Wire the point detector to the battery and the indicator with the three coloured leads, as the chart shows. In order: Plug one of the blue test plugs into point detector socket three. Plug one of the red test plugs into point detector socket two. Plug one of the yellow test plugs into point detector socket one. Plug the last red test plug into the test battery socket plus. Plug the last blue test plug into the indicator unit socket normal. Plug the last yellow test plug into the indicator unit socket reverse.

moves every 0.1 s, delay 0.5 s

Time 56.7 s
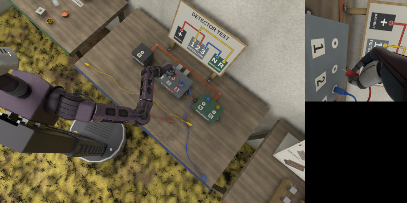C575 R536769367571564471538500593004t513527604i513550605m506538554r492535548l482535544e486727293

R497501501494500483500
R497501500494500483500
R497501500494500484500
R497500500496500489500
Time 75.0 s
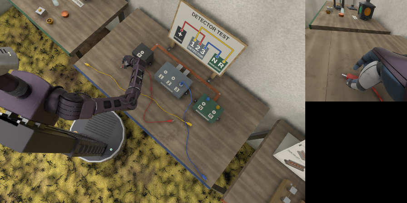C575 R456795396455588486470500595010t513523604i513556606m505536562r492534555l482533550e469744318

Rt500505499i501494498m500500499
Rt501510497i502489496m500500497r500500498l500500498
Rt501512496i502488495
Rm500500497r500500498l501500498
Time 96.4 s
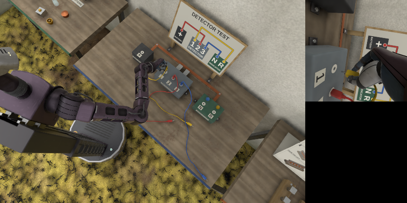C575 R524769378575565484521500598003t514528604i514549605m506538552r491535547l482535543e484732296

R498512500
R499511500
R498508500
R499504499
hold
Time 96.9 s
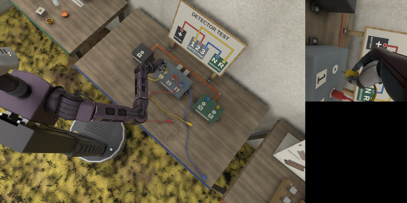C575 R524771378576563485521498598003t514528604i514549605m506538552r491535547l482535543e482733295

hold
R499503499t503516494i502484493m500500501r500501500
R499505499t504523490i504477489
R498506499t505524490
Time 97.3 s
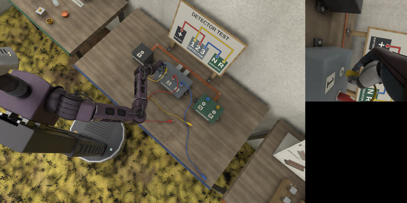C575 R524775378577562485521497598003t513528604i514549605m506538552r491535547l482535543e481735296

R498507499i505477489e501499501
R499508499
R500506499m500500499
R499507499
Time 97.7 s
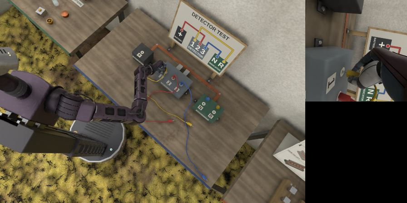C575 R524776378577562485521497598003t513528604i513549605m506538553r492536547l482535543e481735296

R499508499
hold
hold
hold
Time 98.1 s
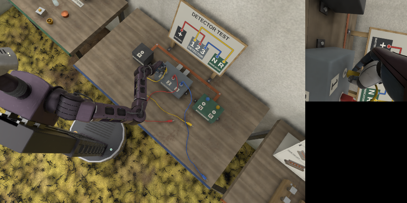C575 R524777378577562485521497598002t512529604i513549605m506538553r492536547l482535543e481735296

R499502499t504512496i502487495
R500498499t501500500i500499500
R501494499501500507500t500498500i500502500
R501491499503500513500t500496500i500504500
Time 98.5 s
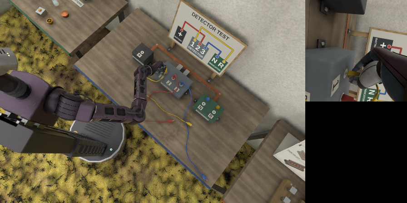C575 R524777378577562486521496598002t511529604i513549605m506538552r492536547l482535543e481735296

R502489498504499517500t500496500i499506500m500500502r500500501l500500501
R501489498504499517500t501496500m500497504r500499504l500499503
R501490498503499517500t502498500m500500505r500499503
R501490499503500517500m500500503r500499505l501498503
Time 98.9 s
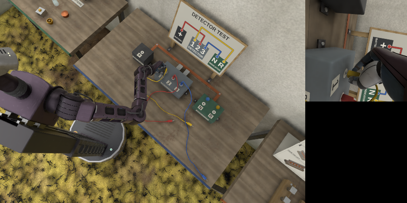C575 R524777378575565486521497598005t511527604i513551606m506538552r492536547l482535543e482734296

R501491499504500518500m499500506r500499504l501499503
R501492498504500518500t500504501i501493500m499500505r500499504l500499504
R502494498504499517500
R501496499503499516500t500504500i501493499l500500501
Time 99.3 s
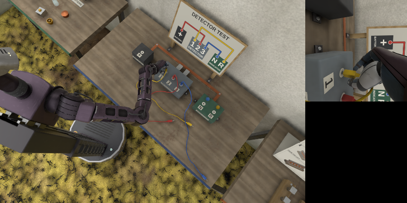C575 R525774378558581490521497598011t512522604i512556606m506536556r492535550l482534546e486728293

R500498499502500511500t500506500i501493500
R499499500t500506500
Rt500505500i501494500
Rt500502499i500496499
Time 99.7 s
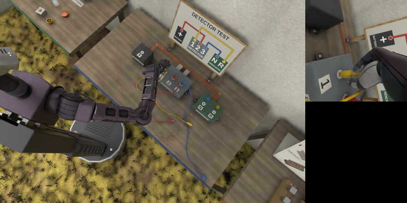C575 R525771378537593495521497598007t513525605i513552606m505537562r492534555l482532550e489723292

Rt500506498i501492497
R498502499t501511496i502489495m500500497r500500498l501500498
R498504499t501516495i502486494
R499506499r500500497l501500498
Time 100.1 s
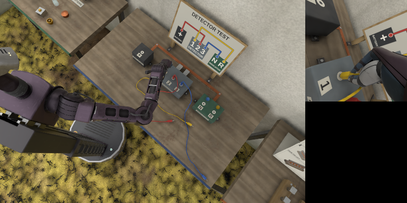C575 R525771378527596497521497598000t513530605i514547606m505537562r492534555l482532550e489721293

R499509498t502517495i502487495m500500497l501500498
R499510498t503518495i502487495r500500498
R499512498m500500497r500500498l500500498
R500514498
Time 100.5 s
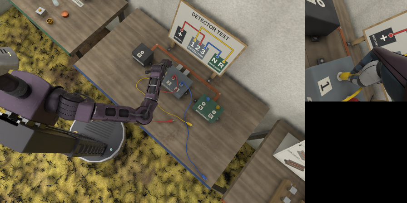C575 R525771378528596497521497598000t512529605i514542605m505537560r492534554l482532548e489722293

R500515498t505518494i501487494m501500498r500500498l500500498
hold
R501511497m500500498r500501498l500501499
R502511497499500500500
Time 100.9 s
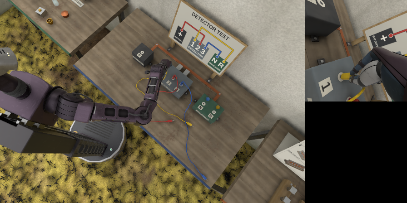C575 R525772378528596498521496598000t509529605i516541605m505537557r492533551l483533546e489722293

hold
Rm500501499r500501499l500501499
R502510497
R501504498
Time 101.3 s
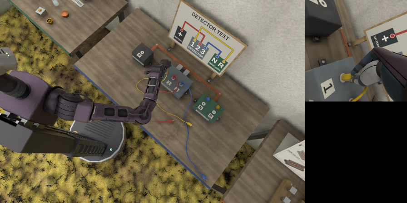C575 R524773378528596498521496598000t507530605i514542605m506537554r492534549l482533544e489723293

R500498499
R499497500r499501499l500501499
Rt505516496i502487495l500501500
R499499499t504510497i501494497m500499502r500500501l500500501
R499500499t504499499i499507500m500500505r500499503l500499502
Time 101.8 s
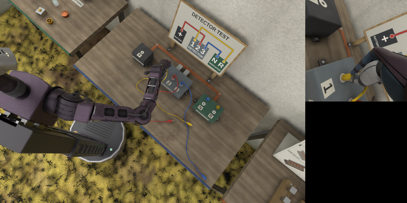C575 R524773378528596498521496598000t507530605i514543605m505538553r492535548l482534543e489723293

R499501500t502490499i496517501m500499508r500500505l500499504
Rt502489499i498520500m500499507r500499504l500499503
Rt501489500i498515500
Rt501492500i499505500m500500502r500500502l500500501
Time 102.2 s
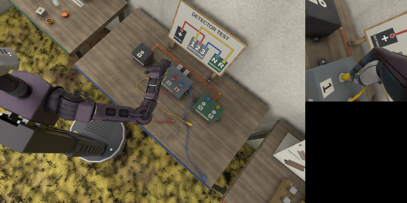C575 R525772378528596497521497598000t510531605i518540605m505538553r491536547l482535543e489722293

Rt500498500i499500500r500500502l500500501
R495494500t500501500
R490484500r500500502l501500501
R483473500r500499502l501499502
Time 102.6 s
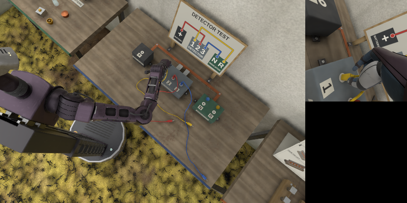C575 R525773378528596497521497598014t513521604i514559605m505536562r492534552l481534547e489723293

R477465499l500500501
R472462497l500500501
R471462495
R473467493
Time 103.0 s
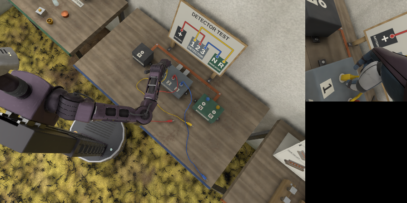C575 R523770379528596497521497598016t513519604i513559605m505536562r492534554l482534548e489722293

R476474492
R483484494
hold
R497498499
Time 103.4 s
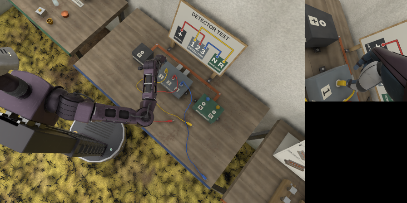C575 R513756378528596497521497598016t513519604i513559605m505536562r492533556l482533549e491717289

hold
hold
B500497497
B500489487
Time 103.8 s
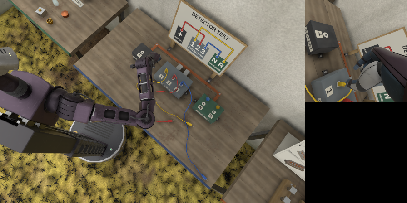C575 R507748376528596497521497598016t513519604i513559605m505536562r492533556l482533550e492713287

B499476472
B498464458
B497455447
B496450440
B496448438
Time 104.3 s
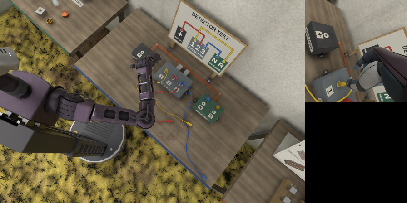C575 R508748375528596497522497598016t513519604i513559605m505536562r492533556l482533550e494713285

B496450440
B497454445
B498463456
B499474469
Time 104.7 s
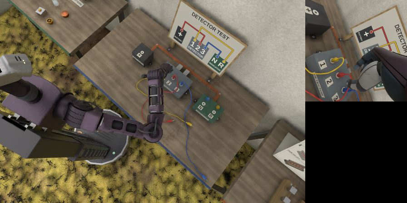C575 R531748350527596493534497594016t513519604i513559605m505536562r492533556l482533550e506713260

B499486483
hold
hold
hold
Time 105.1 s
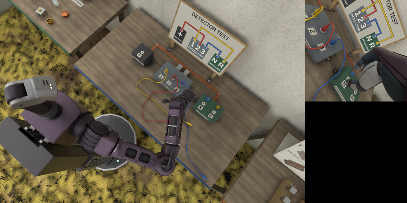C575 R556749313526596489549497587016t513519604i513559605m505536562r492533556l482533550e516713231

hold
hold
hold
hold
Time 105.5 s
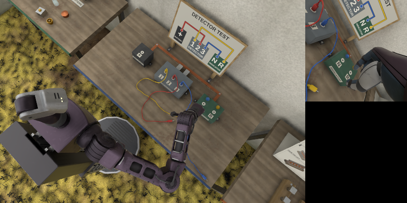C575 R561748303525596488553497585016t513519604i513559605m505536562r492533556l482533550e517713225

hold
R489508500500499499500
R480516498500496497500
R474522497499492494500
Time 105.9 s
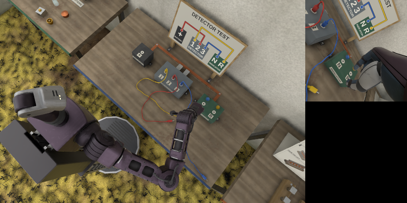C575 R561748303525596488553497585016t513519604i513559605m505536562r492533556l482533550e517713225

R473524497498487490500
R473526498498485489500
R474527498497484489500
R476528498497484489500
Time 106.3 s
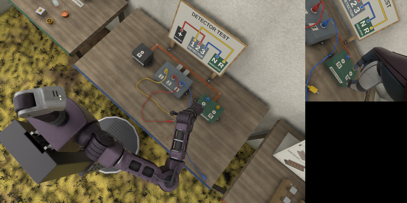C575 R558750303526596488552496585016t513519604i513559605m505536562r492533556l482533550e516713223

R476529498497483489500
R476530498497483490500
R477530498496483491500
R479532498496483491500
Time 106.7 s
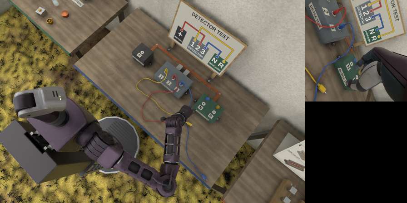C575 R549760302540591492536493593016t513519604i513559605m505536562r492533556l482533550e513714218

R480532497496484491500
R481531498497486493500
R483527498497490495500
R489516499498495497500
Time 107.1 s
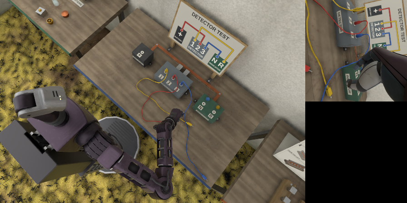C575 R540772301554584499512494599016t513519604i513559605m505536562r492533556l482533550e509717215

R495506500499498499500
hold
hold
hold
